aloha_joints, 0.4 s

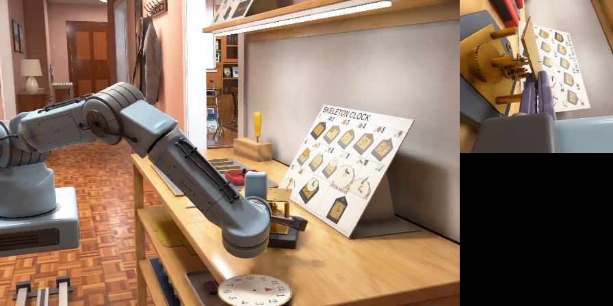R joints 61 71 20 67 -82 -114 -7, 562 -340 94, 52 86 -1, 0 1 100, 3. Torso joints 504. Base. Camera 171 -1255 387, 32 93 -19, 94 -33 0
[1.068, 1.237, 0.346, 1.169, -1.435, -1.985, -0.118, 0.04, 0.504, 0.000, 0.000, 0.000]

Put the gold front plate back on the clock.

[1.063, 1.276, 0.338, 1.149, -1.436, -1.987, -0.137, 0.00, 0.504, 0.000, 0.000, 0.000]
